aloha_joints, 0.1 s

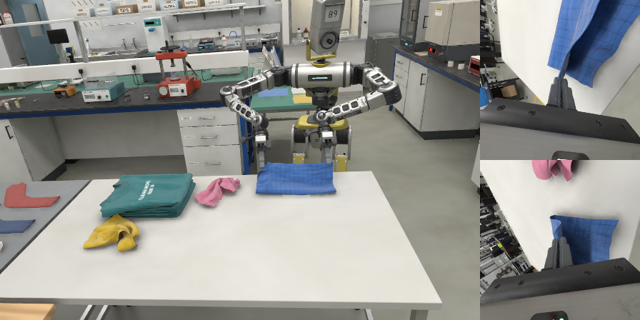R joints 74 53 -94 103 42 -47 147, 564 -212 892, 66 15 -74, -72 -15 -67, 2. L joints 87 20 -111 106 39 -82 22, 499 67 892, 66 15 -74, -72 -16 -68, 2. Torso joints 418. Base. Camera 1900 124 1571, -86 -28 -42, -27 96 -8
[1.520, 0.342, -1.944, 1.854, 0.674, -1.437, 0.386, 0.02, 1.300, 0.926, -1.634, 1.789, 0.732, -0.820, 2.563, 0.02, 0.418, 0.000, 0.000, 0.000]

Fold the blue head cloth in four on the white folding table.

[1.479, 0.317, -1.983, 1.881, 0.584, -1.484, 0.462, 0.00, 1.222, 0.963, -1.623, 1.840, 0.582, -0.785, 2.657, 0.03, 0.418, 0.000, 0.000, 0.000]
